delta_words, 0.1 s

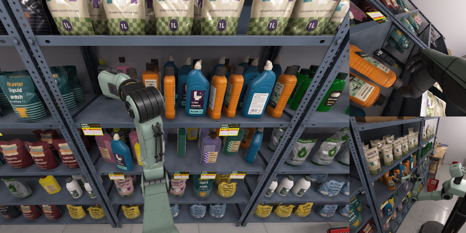R -186 150 516, 2 -5 100, -100 0 2, 64, tips 20 14 149, 31 97 150, 8 97 150, -13 48 79. Base. Head 0 31. Camera 1513, 0 52 85, 100 0 0

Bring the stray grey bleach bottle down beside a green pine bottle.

R right 1 near 4 tipaway 0 open 1t500500500i500500500m500500500r500500500
